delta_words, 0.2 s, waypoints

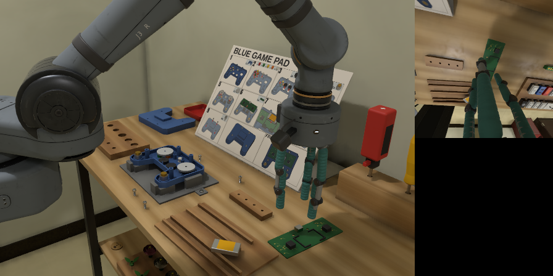R 178 414 631, 0 100 0, 100 0 -1, 56. Base. Camera 486, 0 41 91, 100 0 0

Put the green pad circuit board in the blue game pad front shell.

R right 12 down 21 near 9 ccw 1 B500500500
